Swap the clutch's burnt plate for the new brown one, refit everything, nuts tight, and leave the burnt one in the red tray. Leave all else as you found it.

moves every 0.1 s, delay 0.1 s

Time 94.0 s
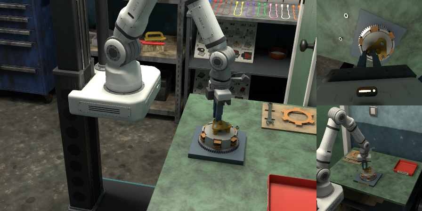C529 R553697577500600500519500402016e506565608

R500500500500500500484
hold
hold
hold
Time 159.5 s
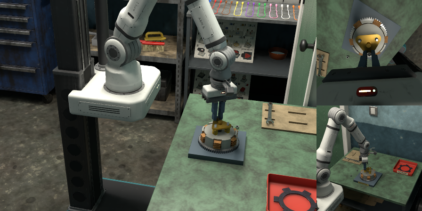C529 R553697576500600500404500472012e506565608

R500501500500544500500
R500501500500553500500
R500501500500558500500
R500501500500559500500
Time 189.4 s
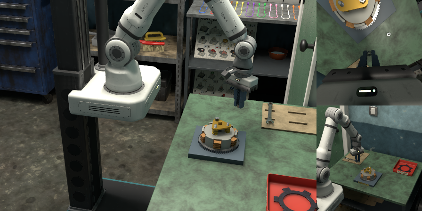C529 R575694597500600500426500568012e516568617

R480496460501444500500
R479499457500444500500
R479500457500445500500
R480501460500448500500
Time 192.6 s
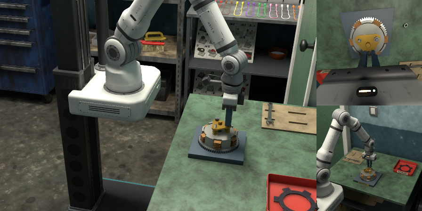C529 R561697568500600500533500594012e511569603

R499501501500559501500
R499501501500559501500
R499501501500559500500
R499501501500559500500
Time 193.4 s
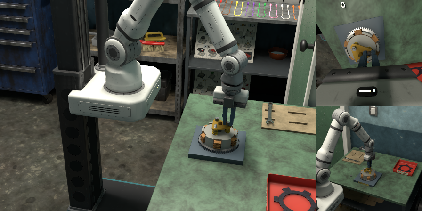C529 R561697568500600500591500457012e511569603

R500500501500558500500
R500500501500550500500
R500500501500539500500
R500500501500523500500
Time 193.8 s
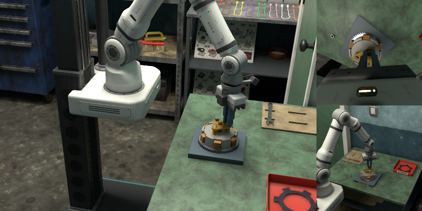C529 R561697568500600500537500407012e511569603

hold
hold
hold
R500500500500500500510
R500500500500500500504
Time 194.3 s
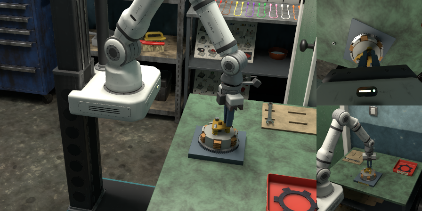C529 R561697568500600500524500403012e511569603

hold
hold
R500497500500493500500
R500493500500481500500
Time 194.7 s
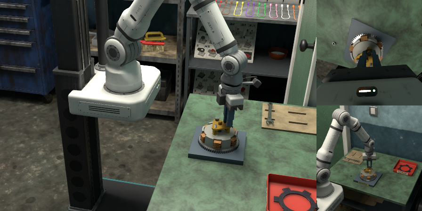C529 R561697568500600500525500403016e511569603

R500491500500466500500
R500493500500453500500
R500497500500445500500
R500500500500441500500
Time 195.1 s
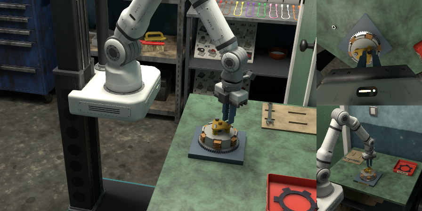C529 R561694568500600500570500428016e510568604

R500500500501440500500
R500500500501441500500
R500500500500441500500
R500500500500441500500
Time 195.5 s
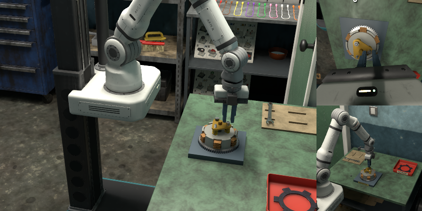C529 R561694568500600500600500504016e510568604

R500500500500440500500
R500500500500440500500
R500500500500440500500
R500500500500441500500
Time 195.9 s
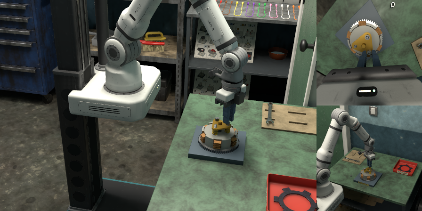C529 R561694568500600500564500577016e510568604

R500500500501441500500
R499500500501441500500
R500500500500440500500
R500500500500440500500
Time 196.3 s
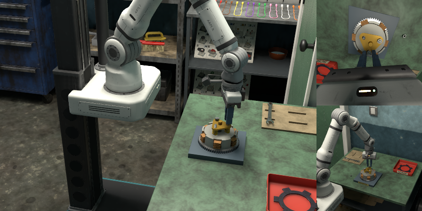C529 R561694568500600500486500599016e510568604

R500500500500440500500
R500500500500441499500
R500500500500441499500
R500500500500441500500
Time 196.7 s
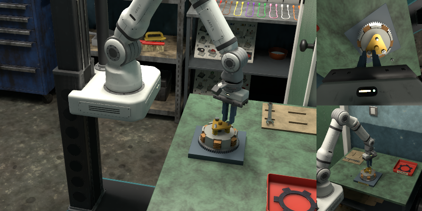C529 R561694568500600500417500555016e510568604

R500500500500440500500
R500500500500440500500
R499499500500442500500
R499500500500444500500
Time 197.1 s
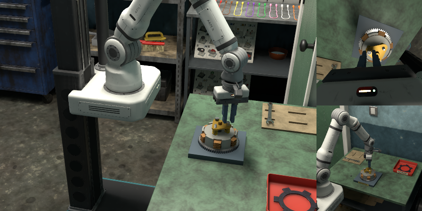C529 R561695568500600500403500475016e510568604

R500503500500456500500
R500507500500476500500
R500508500500492500500
hold
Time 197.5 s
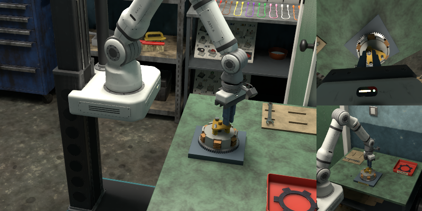C529 R561696568500600500428500431016e511568604

hold
hold
R500500500500500500484
hold
hold
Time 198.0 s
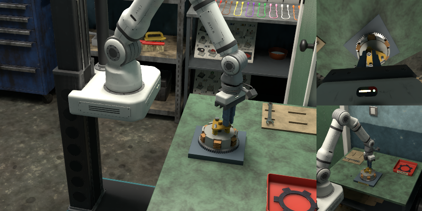C529 R561697568500600500428500430016e511569603

hold
hold
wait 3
R500500500500514500500
R500500500500531500500
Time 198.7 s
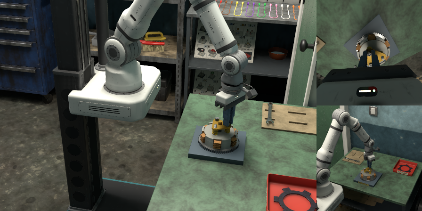C529 R561697568500600500428500430012e511569603

R500500500500546500500
R500500500500555500500
R500500500500559500500
R500500500500560500500
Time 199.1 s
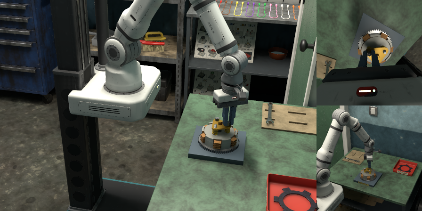C529 R561697568500600500402500481012e511569603

R499500500500561500500
R499500500500561500500
R499500500500561500500
R499500500500561500500
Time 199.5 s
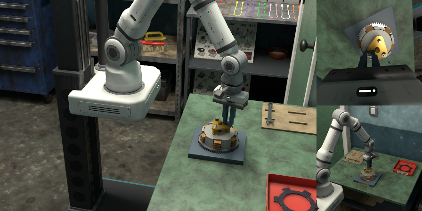C529 R561697568500600500421500562012e511569603

R499500500500561500500
R499500500500560501500
R499500500500560501500
R499500500500561501500
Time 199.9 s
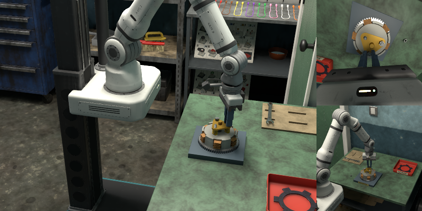C529 R561697568501600500495500600012e511569603

R499500500500561500500
R499500500500561500500
R499500500500560501500
R499500500500560501500
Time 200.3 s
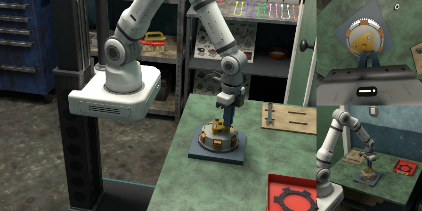C529 R561697568501600500572500569012e511569603

R499500500500561501500
R499500500500561500500
R499500500500561500500
R499500500500561501500
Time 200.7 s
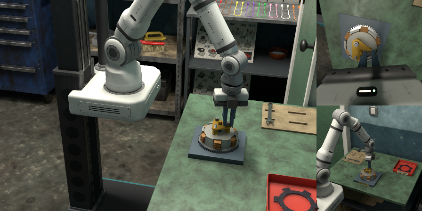C529 R561697568500600500600500491012e511569603

R500500500500561501500
R500500500500559501500
R500500500500551500500
R500500500500540500500
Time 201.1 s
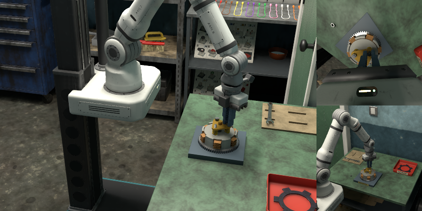C529 R561697568500600500559500419012e511569603

R500500500500524500500
hold
hold
hold
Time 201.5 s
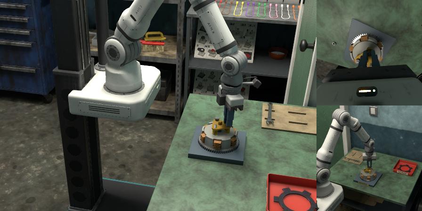C529 R561697568500600500524500403012e511569603

R500500500500500500510
R500500500500500500504
hold
hold
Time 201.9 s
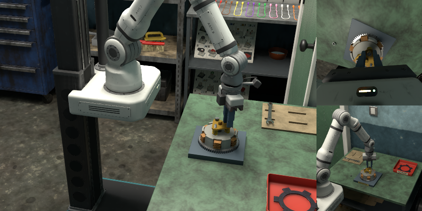C529 R561697568500600500524500403022e511569603

hold
hold
R500497500500493500500
R500492500500482500500
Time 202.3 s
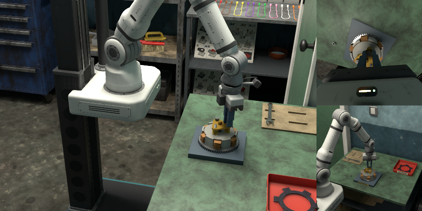C529 R561697568500600500525500403016e511569603

R500490500500468500500
R499493500500454500500
R500497500500444500500
R500499500500441500500
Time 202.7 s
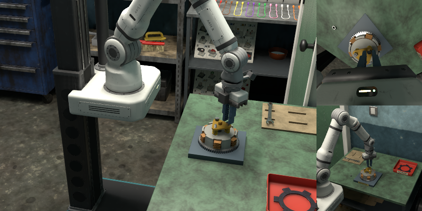C529 R561694568500600500569500428016e510568604

R500500500500440500500
R500500500500440500500
R500500500500440500500
R500500500501440500500
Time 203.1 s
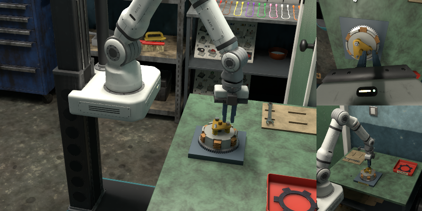C529 R561694568500600500600500504016e510568604

R500500500501440500500
R500500500500440500500
R500500500500440499500
R500500501500440500500
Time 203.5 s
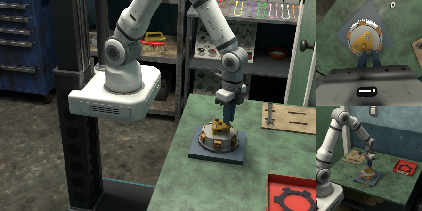C529 R561694568500600500563500577016e510568604

R499500500500440500500
R500500500500440500500
R500500500501440500500
R500500500500440500500
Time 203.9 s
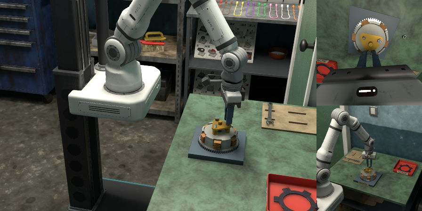C529 R561694568500600500484500599016e510568604

R500500500500440500500
R500499500500440500500
R500500500500440500500
R500500500500440500500
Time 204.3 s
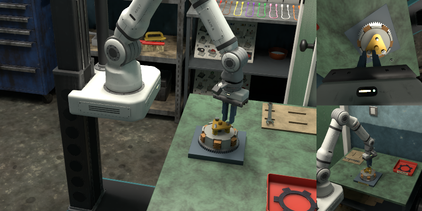C529 R561694568500600500415500553016e510568604

R499500500501440500500
R500500500501440500500
R500500500500442499500
R500500500500445499500
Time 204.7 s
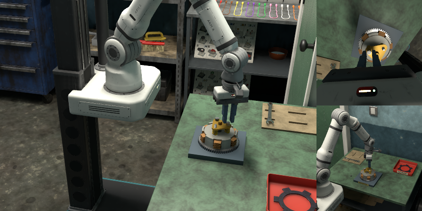C529 R561695568500600500404500472016e510568604

R499502500500458500500
R500508500500478500500
R500510500500493500500
hold
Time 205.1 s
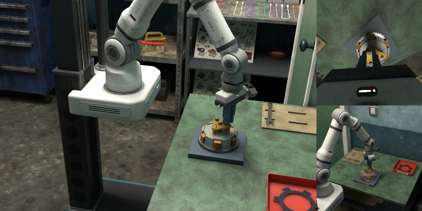C529 R561697568500600500428500430016e511568604

hold
hold
R500500500500500500484
hold
hold
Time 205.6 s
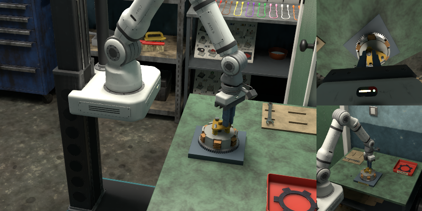C529 R561697568500600500428500430016e511569603

hold
hold
hold
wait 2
R500500500500515500500
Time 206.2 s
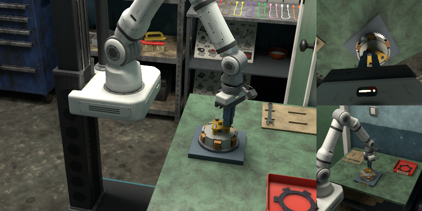C529 R561697568500600500428500430012e511569603

R500500500500531500500
R500500500500546500500
R500500500500555500500
R500500500500559500500
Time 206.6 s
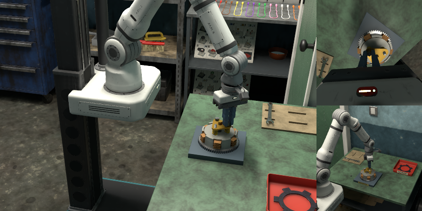C529 R561697568500600500404500471012e511569603

R500500500500560500500
R499500500500561500500
R499500500500561500500
R499500500500561501500
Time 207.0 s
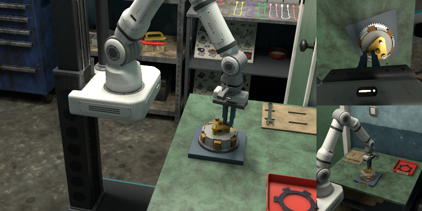C529 R561697568501600500415500553012e511569603

R499500500500560501500
R499500500500560501500
R499500500500561501500
R499500500500561501500
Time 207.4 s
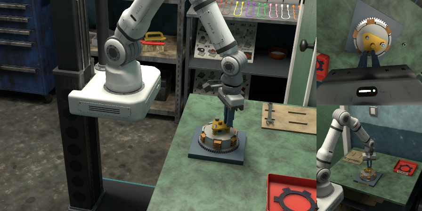C529 R561698568501600500484500599012e511569603

R499500500500561501500
R499500500500561500500
R499500500500561500500
R499500501500560500500
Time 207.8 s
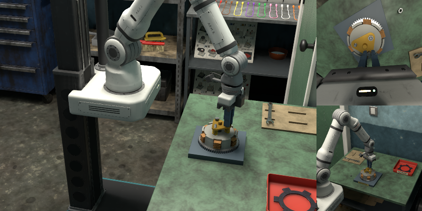C529 R561698568500600500564500577012e512569603

R499500501500560500500
R499500501500561500500
R499500501500561501500
R499500501500561501500
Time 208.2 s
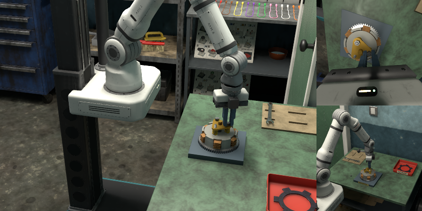C529 R561698568501600500600499502012e511569603

R499500501500561500500
R500500501500561500500
R500500501500559500500
R500500501500551500500
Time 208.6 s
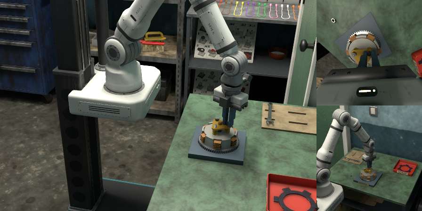C529 R561698568500600500567500426012e512569603

R500500501500540500500
R500500501500524500500
hold
hold
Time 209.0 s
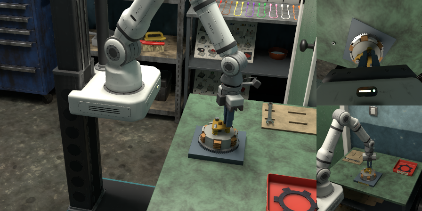C529 R561698568500600500525500403012e512569603

hold
R500500501500500500510
R500500501500500500504
hold
hold
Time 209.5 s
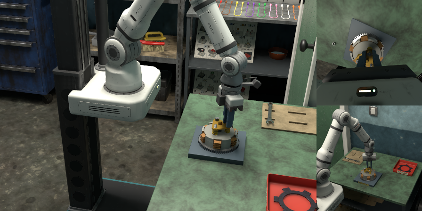C529 R561698569500600500524500403016e512569603

R500497499500494500500
R500492499500484500500
R500489500500470500500
R500492500500457500500
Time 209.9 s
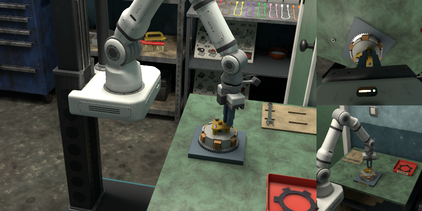C529 R561696568500600500538500407016e511569603

R500496500500448500500
R500499500500444500500
R500499500500443500500
R500500500501443500500
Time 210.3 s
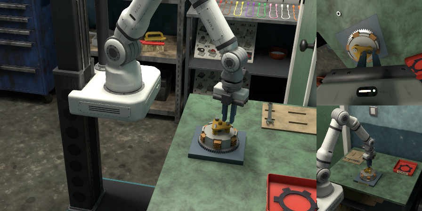C529 R561694568500600500590500456016e510568604

R500500500501443500500
R500501500500443500500
R500501500500446500500
R500501500500451500500
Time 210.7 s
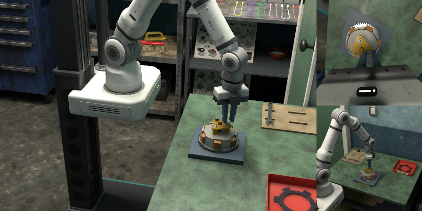C529 R561694568500600500594500534016e510568604

R500504500500464500500
R499508500500482500500
R499509500
R500505500
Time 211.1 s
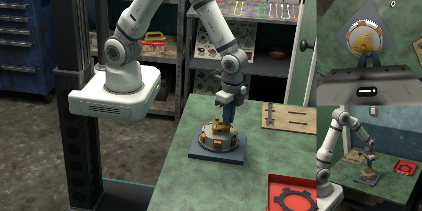C529 R561697568500600500572500570016e511569604

R500502500500500500500
hold
R500500500
R500499500500500500484
hold
